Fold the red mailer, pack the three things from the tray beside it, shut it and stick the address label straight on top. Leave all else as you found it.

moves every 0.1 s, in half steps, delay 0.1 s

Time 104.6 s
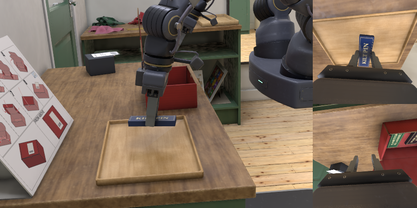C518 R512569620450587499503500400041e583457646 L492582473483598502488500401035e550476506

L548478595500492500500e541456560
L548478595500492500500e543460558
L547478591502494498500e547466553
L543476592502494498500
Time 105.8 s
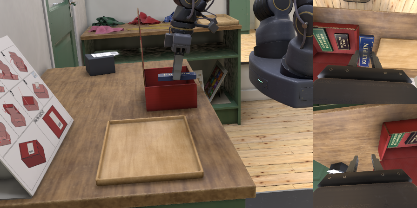C518 R512569620450587499503500400041e583456646 L509573536482598500501500400035e575461545

L492498605500498500500
L492498603
L490498607500498500500
L492500605502498500500e512532561
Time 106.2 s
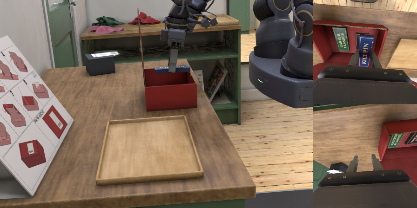C518 R512569620450587499503500400041e583457646 L507573558483599499502500400035e577465559

L492502605502498500500
L491518589
L490550565
L492574537
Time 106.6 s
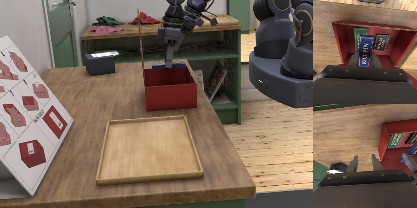C518 R512569620450587499503500400041e583457646 L505576579483599499503500400035e579472572

L497582516
L500568502
L502552498
L502530498
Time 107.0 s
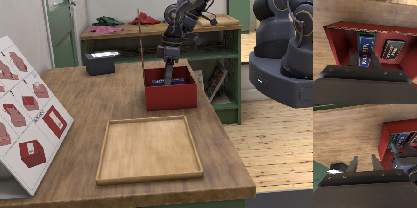C518 R512569620450587499503500400041e583457646 L503592583483599500503500400035e572481577

hold
hold
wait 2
L502498498
L502498496
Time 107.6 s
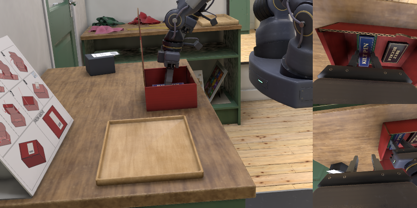C518 R512569620450587499503500400041e583457646 L504595583483599500503500400035e570483577

hold
L502500496
hold
hold
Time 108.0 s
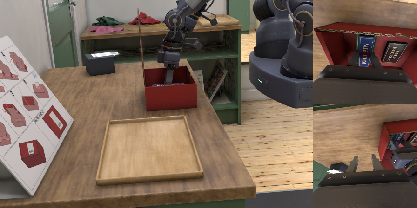C518 R512569620450587499503500400041e583457646 L503595582483599500503500400035e570483577

L502498498500498500512
hold
L502498500
hold
R502500492 L502492498
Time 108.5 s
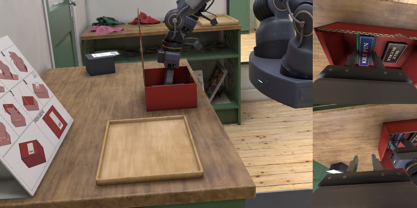C518 R512569620450587499503500400041e583457646 L504595582483599500504500400047e570483577

R504510464500500504500 L506456498e526480499
R506522434501498510500 L510418495
R507530419501498512500 L513406487502500498500
R502534424499500510500 L510422471506496496500
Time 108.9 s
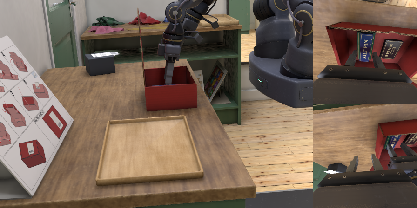C518 R512571613448585499504501400041e578457642 L504586582483599500504500400047e575479576

R495546442498500508500 L507448450511490489500
R490558463 L506470432519484481500
R483572479 L505482420523480477500
R479574491 L505486416523480477500e456482422
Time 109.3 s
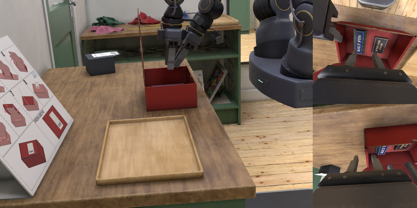C518 R511581601443582498504501400041e561463632 L506574572490599507511508401047e575469564

R488548499 L505488416523480479500e458490428
L505486416523480479500
L507486415523482479500
L505486416523482479500
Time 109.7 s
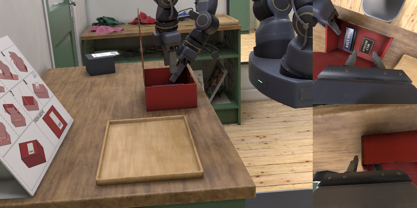C518 R508592600443582498504500400041e549472630 L507571554505597524528522407047e566466547

L503486414523480477500
L501486416523482477500e456520438
L503486414523482477500e456526438
L503486414523480479500e458530434
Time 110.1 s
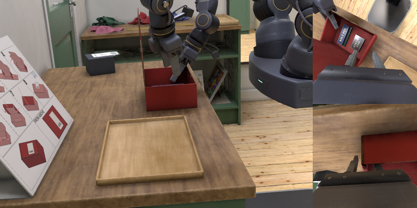C518 R508592600443582498504500400041e549472630 L507568536516590541545531416047e557468532

L503484416523480479500e460534434
L504486422521482479500
L503492452513490487500
L503496482
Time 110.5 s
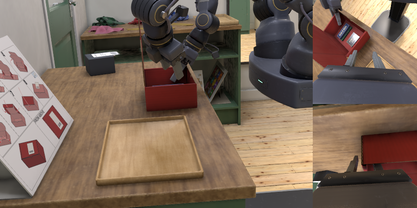C518 R508592600443582498504500400041e549472630 L507565518522578558561535429047e549475518

hold
hold
hold
hold
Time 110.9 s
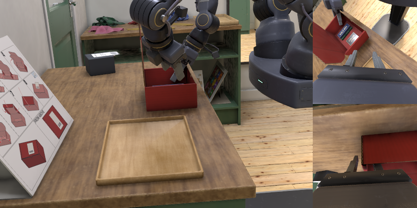C518 R508592600443582498504500400041e549472630 L508565516523577560563536431047e548476516

L500500504
hold
hold
hold
R502500500498500500460 L490494501509490489523
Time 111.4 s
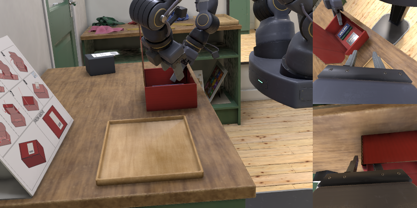C518 R508592600443582498504500400041e549472630 L507565516523577560563536431047e548476517

L476490499521482481500
R500500500500500500500 L470490498525480479500
L470490500527480478500
L470488500527480478500
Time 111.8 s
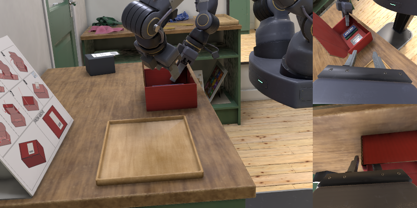C518 R508592600443582497504500400029e549472631 L503564516524567570573535442055e543482512

L470488498525480479500e481544449
L470488500525480479500e488542437
L470488498525480479500e494542434
L468488498525478479500e498542436
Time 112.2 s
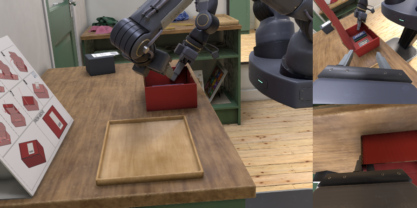C518 R508592600443582498504500400009e549472631 L496562516522548585586531460070e539491501

L466488498525478479500e500544438
R502502502 L466488498525480479500e501548444
R502506502 L466490498525480479500e503548448
R502508502 L462498502525480479500e500552460
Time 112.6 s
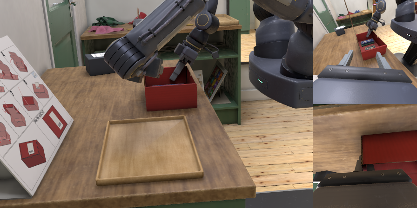C518 R508592600443582498504500400009e549472631 L488559515515529595595522478070e539500489

L457508510525478479500e489558475
L449522523525478479500
L448530531523480479500
L458528540517486485500
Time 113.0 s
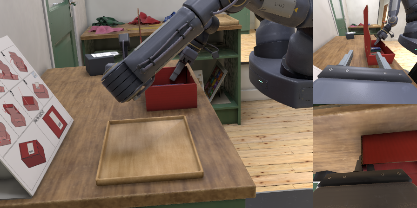C518 R508592600443582498504500400009e549472631 L479561517503509600600508496070e537512483

L473520548512490491500
L489510553
L507502548
L530496532
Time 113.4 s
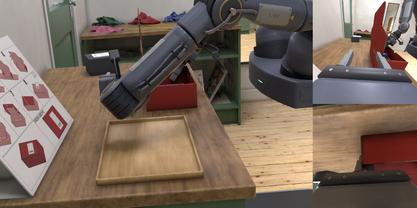C518 R508592600443582498504500400009e549472631 L472566526496499600600500504070e534519485

L549494519
L553494521
L548494531
L540484542
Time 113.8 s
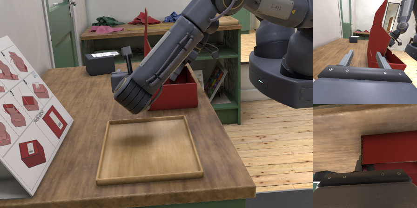C518 R508592600443582497504500400009e549472631 L480565531496500600600500504070e537510485

L531472548
L521462549
L515458545
L503460548e503468526
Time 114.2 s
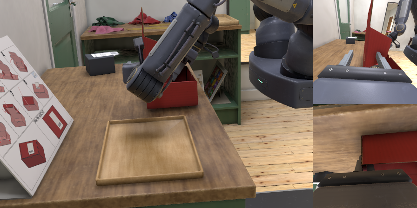C518 R508592600443582496505498400009e549472632 L487561540496500600600501504070e539502487

L495468548
L494484532
hold
L500498502
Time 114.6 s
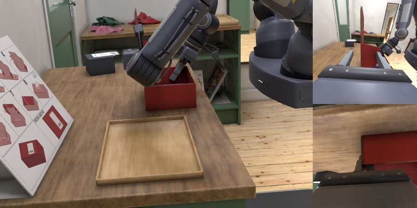C518 R508592600443582498503500400009e549472631 L486555548496500600600500504070e540496491

hold
hold
hold
L500498508500500500460
L501498512500500500460
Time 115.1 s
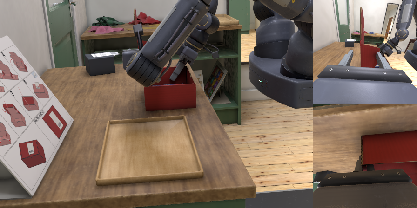C518 R508592600443582498503500400009e549472631 L486555549496500600600500504070e540496491

L499498514500500500460
L499500514500498500460
L499500516500498500460
L501498516500500500467
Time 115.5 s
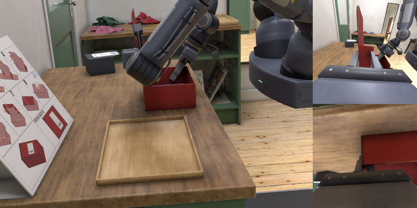C518 R508592600443582498503500400009e549472630 L486555551496500600600500504030e540496492

L501498514
L501498512
L501500510
L500500506
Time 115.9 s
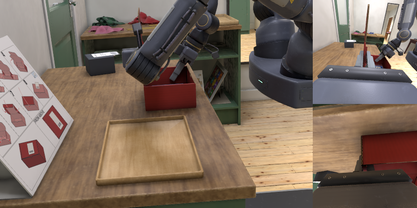C518 R508592600443582498503500400009e549472631 L486554553497500600600500503008e539496493

hold
hold
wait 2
R502500502500500500500
hold
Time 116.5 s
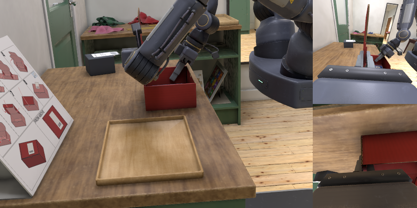C518 R508592600443582498503500400009e549472631 L486554553498499600600500502008e539496493

hold
hold
R502498502
hold
hold
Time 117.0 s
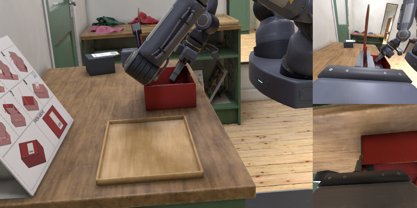C518 R508592601443582499503501400009e549472631 L486555554498499600600500502008e539496493

hold
hold
R502498500
hold
hold
hold
R502498500500500500513
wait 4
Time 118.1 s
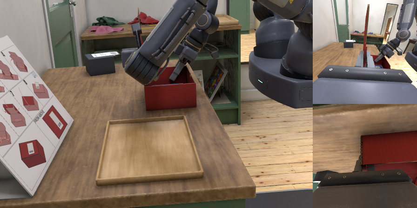C518 R508592601443582498504500400019e549471631 L486555554497499600600500503008e539496493

hold
R506486502
R516450499
R520426501496498498500
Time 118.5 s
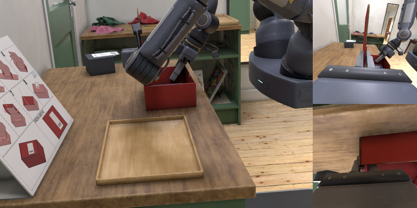C518 R508591601443582498503500400022e550471631 L485555554497499600600500503008e539496493

R515430511488496495500
R507448522481494491500
R501468526481494489500
R497482524481494489500
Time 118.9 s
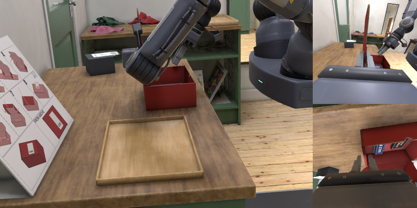C518 R511577603446584491506493400022e568460637 L486555554497499600600500503008e539496493

R495486524481494489500
R495484524481494489500
R493482522481494491500e515486447
R495482524481494489500
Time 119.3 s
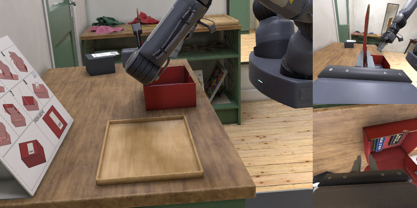C518 R510574608454585477509478403022e575457637 L485555554497499600600500503008e539496493

R496482530479494487500
R496480536473492484500
R492476541469490482500
R488474539469490482500
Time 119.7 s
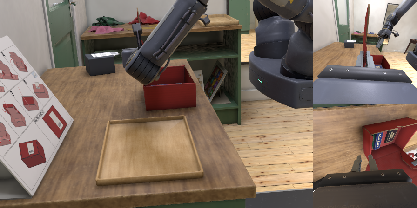C518 R508570614463584460511462408022e575456634 L486555554497499600600500503008e539496493

R480474531469490482500
R467476520467488482500
R454478509467488482500
R444480501469490482500
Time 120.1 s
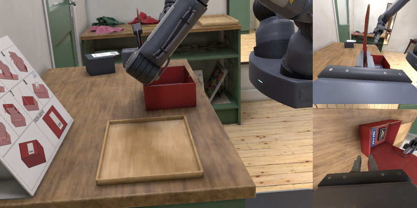C518 R503564620478576439511440421022e565461637 L486555554496499600600500504008e539496493

R438480496467490482500
R436480496467490482500e416570511
R436480496467490484500e423576514
R438478496467490484500e431582522
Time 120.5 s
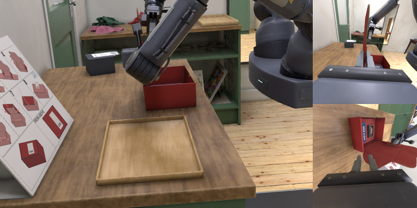C518 R490560621494562422507422438022e548474639 L485555554496499600600500504008e539496493

R450482497473492486500
R474490497486496493500
hold
hold
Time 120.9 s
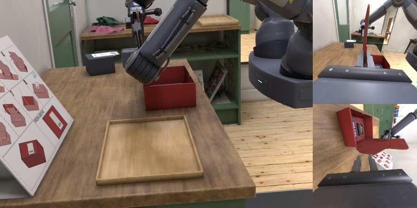C518 R480557620504547412502412453022e537487643 L485555554497499600600500503008e539496493

R502498500
hold
R495496484500500500478
R479490453500498500500
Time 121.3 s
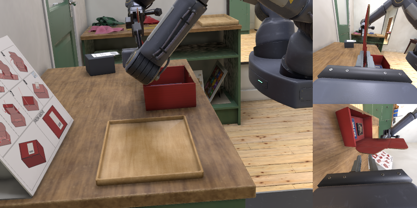C518 R480557620504547412502412453022e537487643 L486555554497499600600500503008e539496493

R481488441
R504494460
R529502486
R544506497
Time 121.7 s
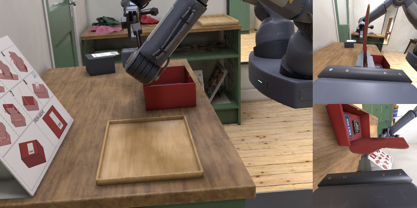C518 R477556611505547412502412453000e537486639 L485555554497499600600500503008e539496493

R552510495
R551508483500498500500e517476489
R550506471e517476483
R544502461e517478481
